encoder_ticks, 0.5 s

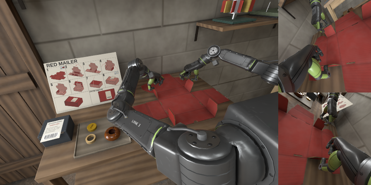R joints 73 31 -63 66 98 -67 -44, 601 -119 907, 4 11 -99, 34 93 12, 23, tips 17 22 104, 16 77 107, 6 43 74, -10 41 66, -22 39 59. L joints 69 26 -53 65 88 -73 -42, 602 97 906, 4 -9 -99, -33 94 -10, 23, tips 18 -22 104, 16 -77 108, 6 -43 74, -10 -40 66, -21 -39 59. Torso joints 358. Base. Camera -64 351 1379, 80 -17 -57, -26 -96 -8
2881,2406,1330,2801,3168,1289,1550,23,17,22,104,16,77,107,6,43,74,-10,41,66,-22,39,59,2832,2340,1449,2789,3050,1222,1572,23,18,-22,104,16,-77,108,6,-43,74,-10,-40,66,-21,-39,59,358,0,0,2048

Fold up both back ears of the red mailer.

2885,2380,1295,2824,3154,1327,1599,8,18,33,103,18,63,103,6,43,71,-10,41,63,-21,39,57,2823,2308,1433,2808,3019,1247,1616,7,17,-33,103,18,-62,103,6,-43,71,-10,-40,63,-21,-39,57,357,0,0,2048
